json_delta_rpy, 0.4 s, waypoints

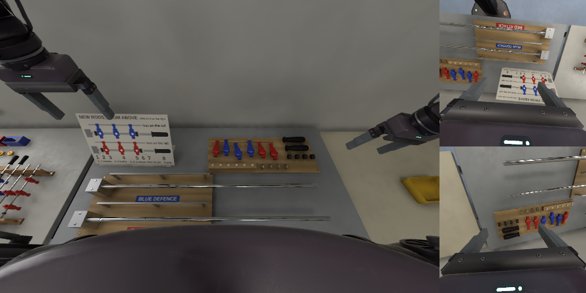R 382 -459 323, 12 20 -97, 1 98 21, 110. L 385 319 464, 0 0 -100, 0 100 0, 110. Base. Head 0 56. Camera 125 -1 713, 56 0 -83, 0 -100 0

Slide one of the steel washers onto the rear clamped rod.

{"right": {"position": {"x": 12.5, "y": 66.9, "z": -92.1}, "rotation": {"roll": 10.3, "pitch": -5.6, "yaw": 14.8}}, "left": {"position": {"x": 0.2, "y": -0.3, "z": -0.1}}, "head": {"pan": 0.1, "tilt": -0.1}}
